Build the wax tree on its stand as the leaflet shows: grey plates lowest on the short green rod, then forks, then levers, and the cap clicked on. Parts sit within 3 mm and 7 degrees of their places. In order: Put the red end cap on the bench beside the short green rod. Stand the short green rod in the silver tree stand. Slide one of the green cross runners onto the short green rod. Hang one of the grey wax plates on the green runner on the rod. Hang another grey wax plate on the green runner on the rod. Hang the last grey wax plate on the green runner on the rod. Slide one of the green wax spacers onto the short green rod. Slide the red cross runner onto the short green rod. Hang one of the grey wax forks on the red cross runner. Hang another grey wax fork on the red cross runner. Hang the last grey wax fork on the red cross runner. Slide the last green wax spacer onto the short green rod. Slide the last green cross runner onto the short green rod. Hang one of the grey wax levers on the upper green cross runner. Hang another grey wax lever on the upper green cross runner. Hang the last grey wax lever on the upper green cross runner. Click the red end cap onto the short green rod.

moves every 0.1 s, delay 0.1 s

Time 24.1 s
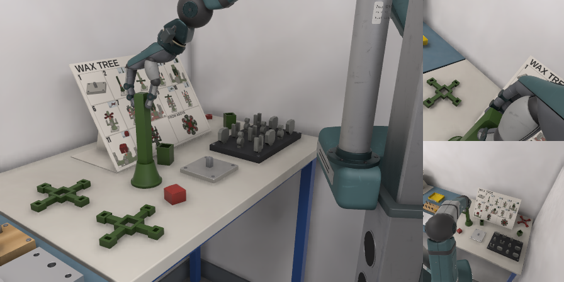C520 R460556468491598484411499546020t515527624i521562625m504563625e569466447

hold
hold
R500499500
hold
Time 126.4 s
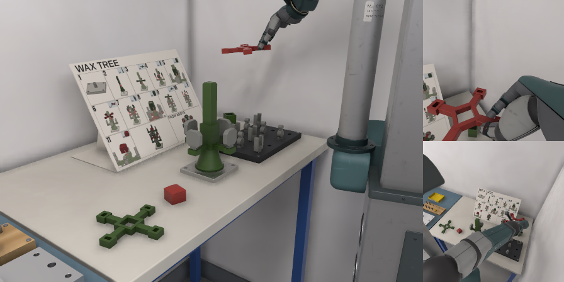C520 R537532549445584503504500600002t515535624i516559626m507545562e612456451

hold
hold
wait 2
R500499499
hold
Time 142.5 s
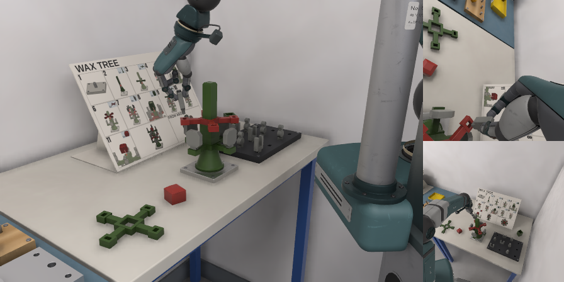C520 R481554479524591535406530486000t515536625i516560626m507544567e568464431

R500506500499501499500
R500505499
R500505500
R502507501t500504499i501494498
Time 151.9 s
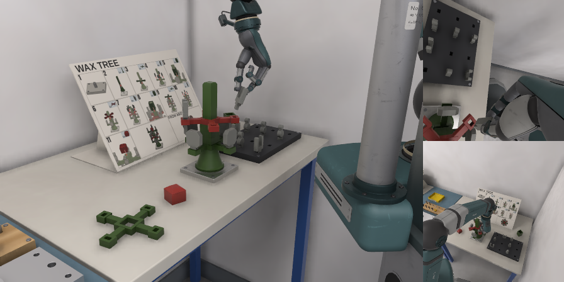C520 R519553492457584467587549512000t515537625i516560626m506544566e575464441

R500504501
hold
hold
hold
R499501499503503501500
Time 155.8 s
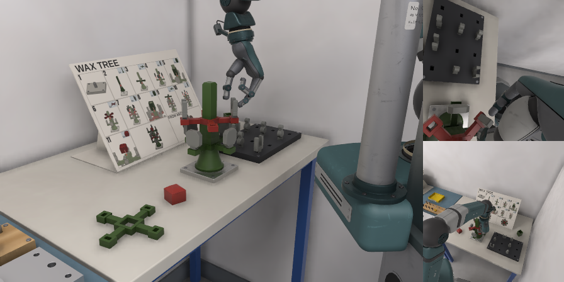C520 R514558491455585472586549511014t515527624i515567625m506544570e573465441

R502489501501502500500m500500502
R504493503502506500500m500500502
R510498508503514500500m500500502
R517501512505523499500t500499500i500501500m500500502
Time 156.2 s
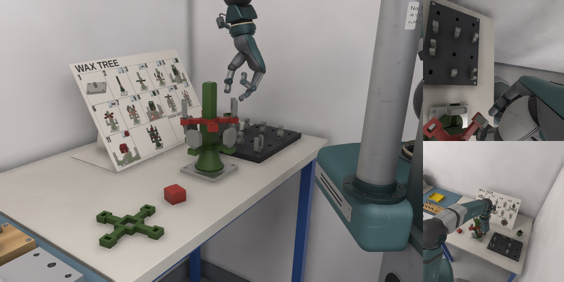C520 R515555492453585476587549506014t515527624i515567625m507544572e574464440

R524510516507532499500
R527522518508538499500
R526536517507538499500
R523546515506534500500i500499500
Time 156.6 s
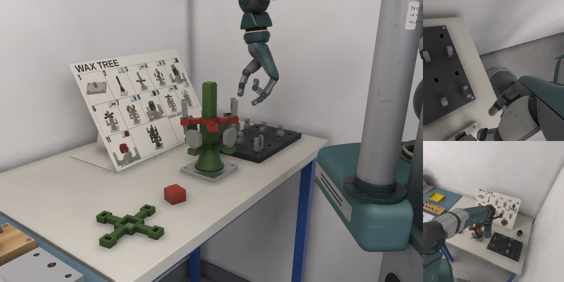C520 R525561501450586508582550471015t515526624i515568625m507544574e578463440

R517550510505525500500
R511548505503516500500
R505541502501508500500
R502532500
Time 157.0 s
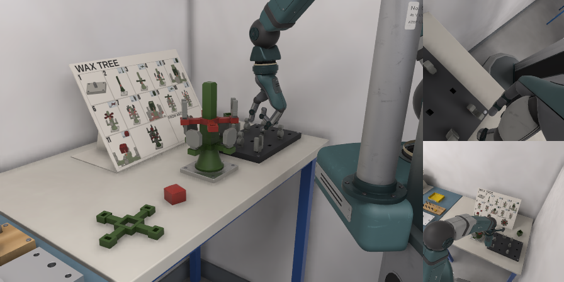C520 R532583505457586528568552448015t515526624i515567625m507544574e575467448

R500522500
R500515499
R500510500
R500506500
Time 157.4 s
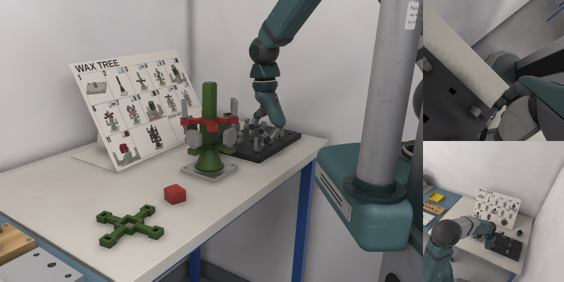C520 R532591505457585529568552448014t515526624i515567625m507544574e572470451

R500503500
hold
hold
Rt500503500i500497500
Rt500505500i500495500
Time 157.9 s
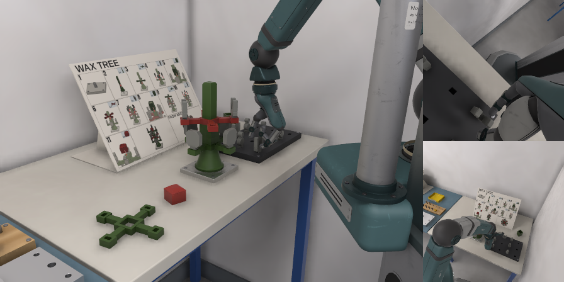C520 R532592505457585528568552448014t515526624i515567626m507544574e572470452

Rt500505500i500495500
Rt500505500i501494500
Rt500504500i501494500
Rt500505500i501494500
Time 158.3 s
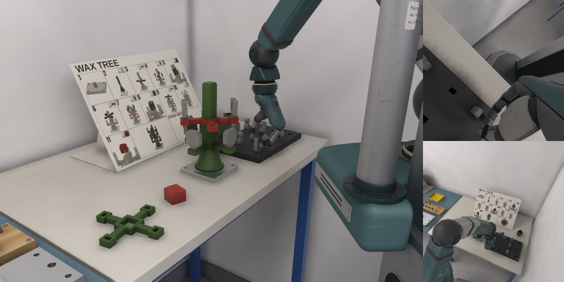C520 R532591505457585528568552448006t515532625i516561626m507544574e572470452

Rt500503499i500496499
Rt500505498i500495498m500500497
hold
R501498501i501495498m500500497
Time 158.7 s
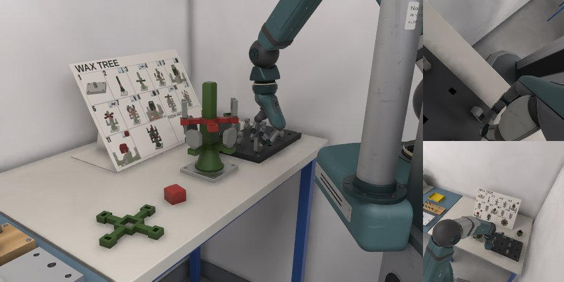C520 R532591505457586528568552448005t516532624i515560626m507544572e572470452

R502496503500501500500m500500497
R503495504
R504495505500502500500m500500497
R505496506
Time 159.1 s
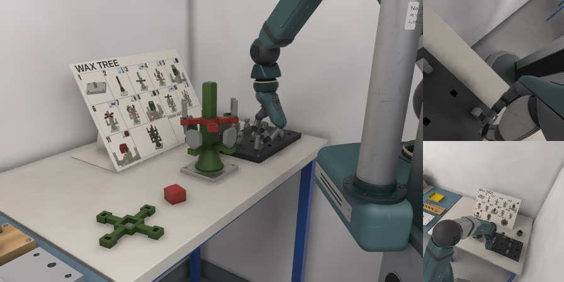C520 R533590506457586529568552447004t516533624i516560625m507544569e573470451

R505497507501502500500
R504499507501502500500
R504500506500502500500m500500498
R503500504500501500500
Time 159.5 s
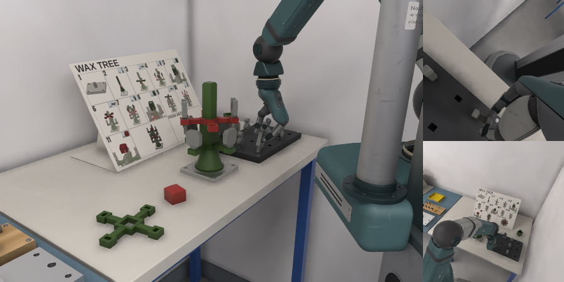C520 R535589510458586530566552445004t516533624i516560625m507544567e574470452

R501499502
R500497500
R500494500
R499487500501499501500
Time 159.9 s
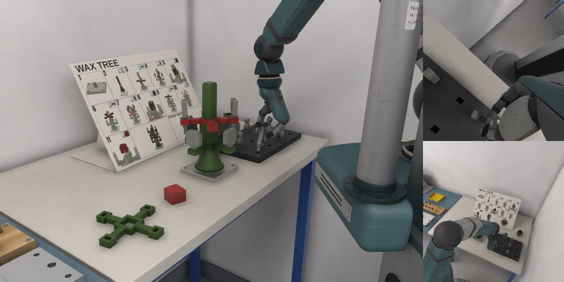C520 R536588510458585531566552445002t515534624i516558625m507544566e575470452

R498478500501496501500
R495463500502488503500
R490450500504479505500
R485442500507469506500
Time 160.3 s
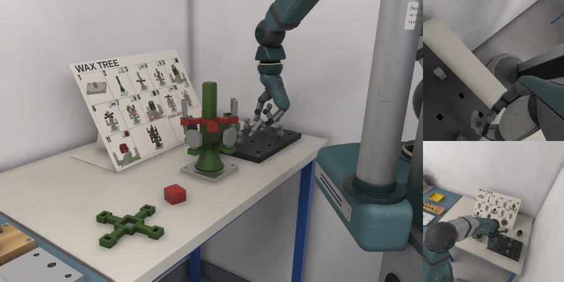C520 R533573510450583526571556458002t515534624i516558625m507544566e579464445

R480441501509462507500
R478450501511458506500
R477464501513457505500
R476479500514456503500
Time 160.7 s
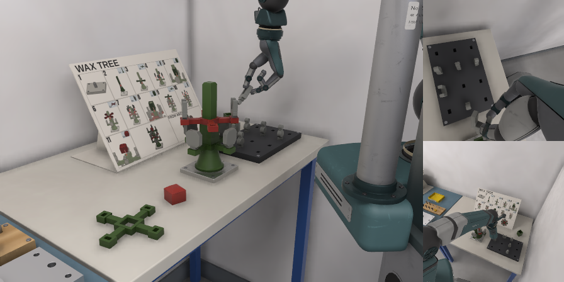C520 R524553509434575504575565512002t515534624i516558625m507544566e585460435

R475491499515456502500
R474498497516457500500
R473500496517457499500
R473500495518457498500
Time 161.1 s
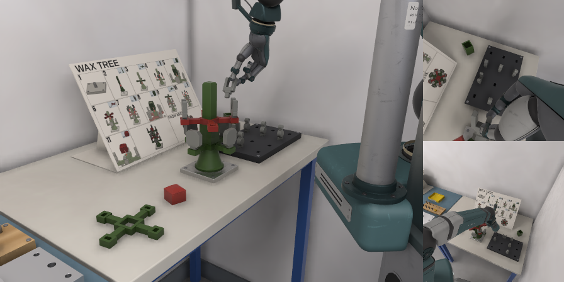C520 R514550508439577479549557566002t515534624i516558625m507544566e585459434

R472500494520457497500
R473499493520458497500
R474499492520461496500t501503499
R478500493517469496500
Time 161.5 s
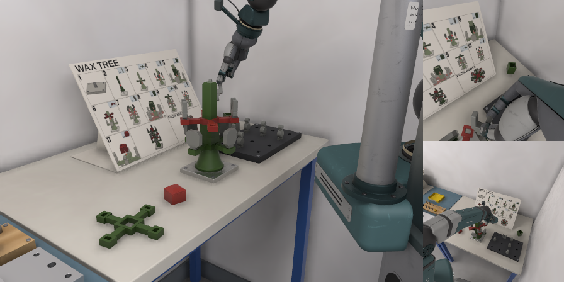C520 R504550505459587471501532595002t515534624i516558625m507544566e583460433

R484501495512479497500
R491503496507489499500
R496506497503496500500
R499507499
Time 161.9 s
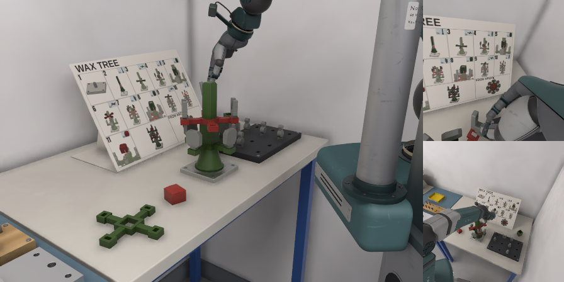C520 R500551503467591474482521596002t516534623i516558625m507544566e582460433

R500506500
R500504500500500500500
hold
hold
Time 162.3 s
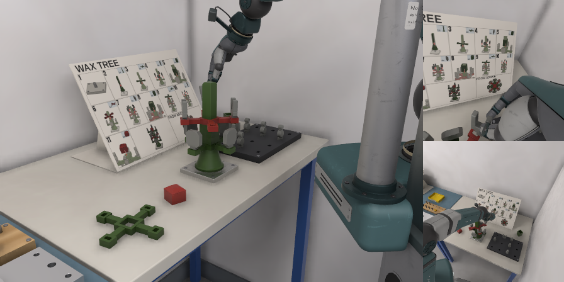C520 R499553503467591474482521596002t516534623i516558625m507544566e581460434

R501500499501501502500
R501500499502502503500
R502500498502503505500
R501500498503504507500
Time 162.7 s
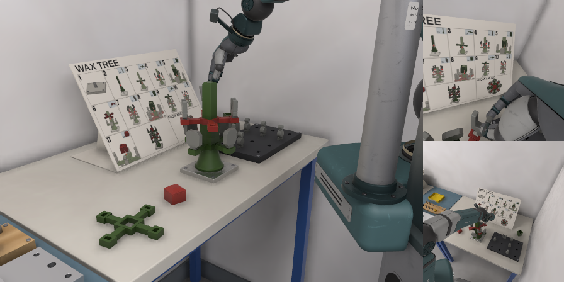C520 R499553503464590476483518597002t516534623i516558625m507544566e581460433

R502501497504504508500
R502500497504503508500
R502500498503503506500
R501500499502502504500
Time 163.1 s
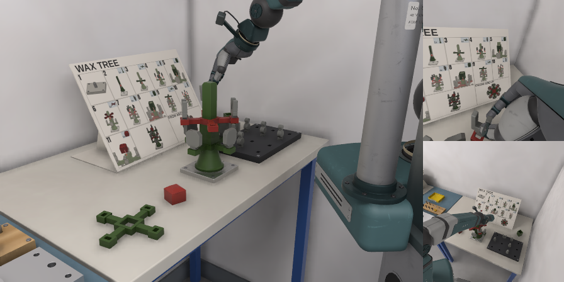C520 R500553502453586483487511598002t516534623i516558625m507544566e584459430

R500500499501501502500
hold
R500500500
hold
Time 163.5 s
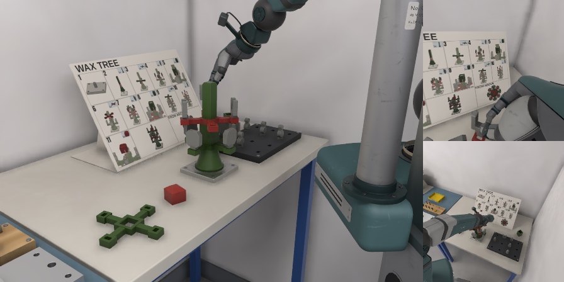C520 R500553502451586485487510599002t516534623i516558625m507544566e585459430

R501501500
R501505499500501502500
R501508499501502503500
R501508500
R501506500
